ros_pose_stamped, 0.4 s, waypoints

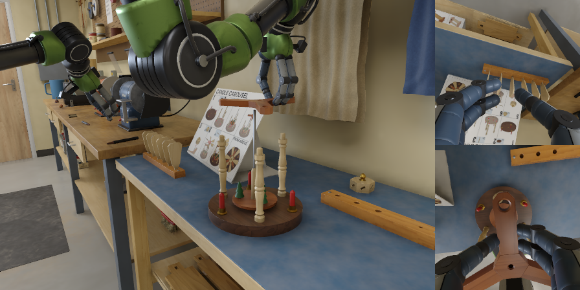R 541 -156 283, -1 -1 -100, -25 -97 2, 19, tips 0 -18 145, 12 18 146, -12 18 147. L 359 309 232, 50 3 -87, -1 100 3, 17, tips 0 18 146, 12 -17 146, -12 -17 146. Base. Camera -72 -590 361, 68 69 -24, 71 -70 -3
right_pose: {position: {x: 0.5413, y: -0.1562, z: 0.2830}, orientation: {x: 0.992, y: -0.125, z: -0.006, w: 0.007}}
right_gripper: {position: 0.0190}
right_thumb: {thumb_x: 0.0000, thumb_y: -0.0178, thumb_z: 0.1446}
right_index: {index_x: 0.0115, index_y: 0.0183, index_z: 0.1463}
right_middle: {middle_x: -0.0115, middle_y: 0.0184, middle_z: 0.1466}
left_pose: {position: {x: 0.3587, y: 0.3090, z: 0.2318}, orientation: {x: 0.001, y: 0.966, z: 0.016, w: 0.258}}
left_gripper: {position: 0.0175}
left_thumb: {thumb_x: 0.0000, thumb_y: 0.0178, thumb_z: 0.1457}
left_index: {index_x: 0.0115, index_y: -0.0168, index_z: 0.1464}
left_middle: {middle_x: -0.0115, middle_y: -0.0168, middle_z: 0.1464}
base: {forward: 0.0000, left: 0.0000, turn_left: 0.000}

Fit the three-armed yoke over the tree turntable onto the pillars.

right_pose: {position: {x: 0.5415, y: -0.1444, z: 0.2817}, orientation: {x: 0.992, y: -0.125, z: -0.012, w: 0.012}}
right_gripper: {position: 0.0041}
right_thumb: {thumb_x: 0.0000, thumb_y: 0.0022, thumb_z: 0.1365}
right_index: {index_x: 0.0115, index_y: 0.0014, index_z: 0.1395}
right_middle: {middle_x: -0.0115, middle_y: 0.0005, middle_z: 0.1396}
left_pose: {position: {x: 0.3585, y: 0.3090, z: 0.2319}, orientation: {x: 0.001, y: 0.966, z: 0.016, w: 0.258}}
left_gripper: {position: 0.0178}
left_thumb: {thumb_x: 0.0000, thumb_y: 0.0181, thumb_z: 0.1458}
left_index: {index_x: 0.0115, index_y: -0.0171, index_z: 0.1465}
left_middle: {middle_x: -0.0115, middle_y: -0.0171, middle_z: 0.1465}
base: {forward: 0.0000, left: 0.0002, turn_left: 0.000}
